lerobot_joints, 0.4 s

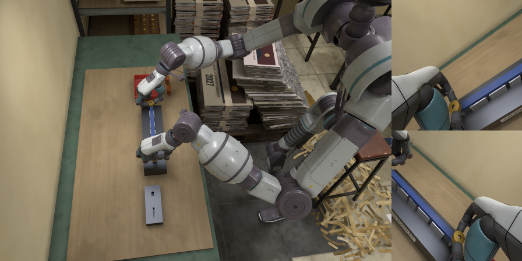R joints 50 28 -32 100 32 -79 20, 764 -141 84, 0 2 -100, 96 26 0, 9, tips 23 36 132, 26 77 134, 9 54 87. L joints 50 25 -31 100 20 -84 30, 769 150 85, 1 2 -100, -100 3 -1, 9, tips 24 -36 133, 26 -78 134, 9 -54 85. Torso joints 532. Camera 774 794 1126, -14 -59 -80, -99 16 6
{"right_j1.pos": 50.5, "right_j2.pos": 28.1, "right_j3.pos": -32.0, "right_j4.pos": 99.6, "right_j5.pos": 31.8, "right_j6.pos": -78.5, "right_j7.pos": 19.8, "right_grip.pos": 8, "right_thumb_x.pos": 23.5, "right_thumb_y.pos": 36.1, "right_thumb_z.pos": 132.4, "right_index_x.pos": 26.4, "right_index_y.pos": 77.0, "right_index_z.pos": 134.3, "right_middle_x.pos": 8.7, "right_middle_y.pos": 54.0, "right_middle_z.pos": 87.1, "left_j1.pos": 49.5, "left_j2.pos": 25.0, "left_j3.pos": -31.0, "left_j4.pos": 100.4, "left_j5.pos": 20.0, "left_j6.pos": -84.4, "left_j7.pos": 30.4, "left_grip.pos": 8, "left_thumb_x.pos": 24.3, "left_thumb_y.pos": -36.5, "left_thumb_z.pos": 132.6, "left_index_x.pos": 26.3, "left_index_y.pos": -78.2, "left_index_z.pos": 134.2, "left_middle_x.pos": 9.0, "left_middle_y.pos": -53.9, "left_middle_z.pos": 84.7, "t1.pos": 531.6}

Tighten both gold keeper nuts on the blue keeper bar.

{"right_j1.pos": 49.8, "right_j2.pos": 17.1, "right_j3.pos": -32.1, "right_j4.pos": 99.1, "right_j5.pos": 0.0, "right_j6.pos": -100.9, "right_j7.pos": 57.7, "right_grip.pos": 0, "right_thumb_x.pos": 26.0, "right_thumb_y.pos": 50.1, "right_thumb_z.pos": 126.8, "right_index_x.pos": 28.4, "right_index_y.pos": 62.2, "right_index_z.pos": 128.0, "right_middle_x.pos": 8.7, "right_middle_y.pos": 54.0, "right_middle_z.pos": 81.7, "left_j1.pos": 55.2, "left_j2.pos": 31.0, "left_j3.pos": -33.1, "left_j4.pos": 90.6, "left_j5.pos": 57.5, "left_j6.pos": -74.0, "left_j7.pos": -18.3, "left_grip.pos": 0, "left_thumb_x.pos": 25.4, "left_thumb_y.pos": -51.4, "left_thumb_z.pos": 126.3, "left_index_x.pos": 28.4, "left_index_y.pos": -63.7, "left_index_z.pos": 127.7, "left_middle_x.pos": 9.0, "left_middle_y.pos": -54.0, "left_middle_z.pos": 79.4, "t1.pos": 531.6}
